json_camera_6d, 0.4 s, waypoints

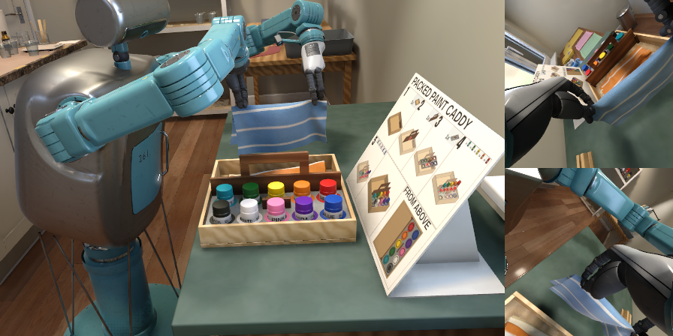R -30 -166 1147, 18 89 42, 0 -42 91, 0, tips 17 43 121, 21 58 124, 5 40 122. L 165 -183 1148, 19 89 42, 0 -42 91, 0, tips 16 -54 122, 21 -68 125, 5 -41 122. Base. Camera 518, -7 -90 -42
{"right": {"position": [-0.030, -0.166, 1.147], "rotation": [-0.983, 0.166, 0.075, -0.002, -0.422, 0.907], "gripper": 0.000, "thumb": [0.017, 0.043, 0.121], "index": [0.021, 0.058, 0.124], "middle": [0.005, 0.040, 0.122]}, "left": {"position": [0.165, -0.183, 1.148], "rotation": [-0.982, 0.173, 0.080, -0.001, -0.424, 0.906], "gripper": 0.000, "thumb": [0.016, -0.054, 0.122], "index": [0.021, -0.068, 0.125], "middle": [0.005, -0.041, 0.122]}, "base": [0.000, 0.000, 0.000]}

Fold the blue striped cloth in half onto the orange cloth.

{"right": {"position": [-0.036, -0.160, 1.116], "rotation": [-0.985, 0.158, 0.072, -0.002, -0.424, 0.906], "gripper": 0.000, "thumb": [0.016, 0.043, 0.121], "index": [0.021, 0.056, 0.123], "middle": [0.004, 0.042, 0.123]}, "left": {"position": [0.159, -0.174, 1.117], "rotation": [-0.981, 0.176, 0.078, -0.005, -0.428, 0.904], "gripper": 0.000, "thumb": [0.016, -0.059, 0.119], "index": [0.021, -0.060, 0.123], "middle": [0.004, -0.042, 0.123]}, "base": [0.000, 0.000, 0.000]}
